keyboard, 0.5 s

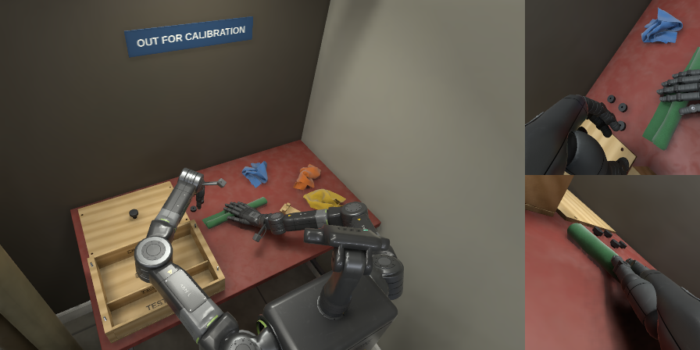R 5 1212 922, -33 92 20, -73 -38 56, 31, tips 56 103 75, 27 144 96, 4 154 102, -17 145 97, -40 123 85. L -158 1003 869, 1 100 -8, 8 -8 -99, 36, tips 15 -21 124, 24 -73 125, 6 -72 125, -10 -40 66, -21 -39 60. Base. Camera 2026, 6 69 72, 100 -9 0

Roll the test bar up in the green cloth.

R> d5 r23 s8
